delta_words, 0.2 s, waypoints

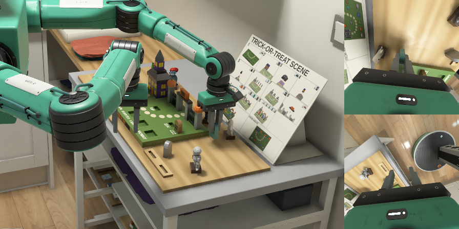R -89 729 1346, 0 100 0, -100 0 -8, 42. L 173 841 1582, 0 100 0, -91 0 -43, 13. Base. Camera 1709, 2 45 89, 100 -5 0

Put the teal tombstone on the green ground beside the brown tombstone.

R right 0 L left 1 up 48 close 13 B500500500
